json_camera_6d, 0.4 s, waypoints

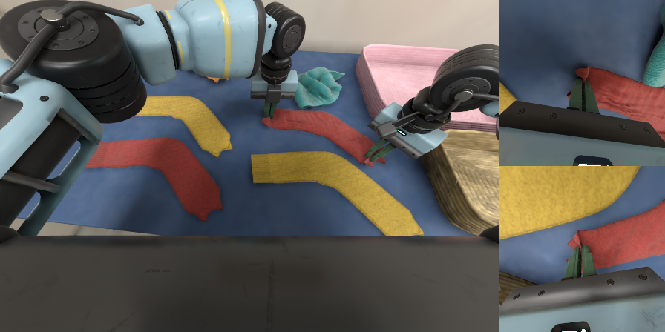R 318 -28 428, -1 47 88, -59 -71 38, 5. L 59 -156 499, 0 48 88, 100 1 -1, 3. Base. Head 0 61. Camera 375, 0 -48 -87
{"right": {"position": [0.318, -0.028, 0.428], "rotation": [-0.808, 0.517, -0.285, -0.590, -0.713, 0.380], "gripper": 0.005}, "left": {"position": [0.059, -0.156, 0.499], "rotation": [0.016, -0.876, 0.483, 1.000, 0.014, -0.009], "gripper": 0.003}, "base": [0.000, 0.000, 0.000], "head": [0.001, 1.066]}

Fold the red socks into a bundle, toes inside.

{"right": {"position": [0.318, -0.039, 0.412], "rotation": [-0.807, 0.516, -0.286, -0.590, -0.711, 0.382], "gripper": 0.006}, "left": {"position": [0.060, -0.166, 0.483], "rotation": [0.017, -0.875, 0.484, 1.000, 0.015, -0.008], "gripper": 0.000}, "base": [0.000, 0.000, 0.000], "head": [0.001, 1.065]}
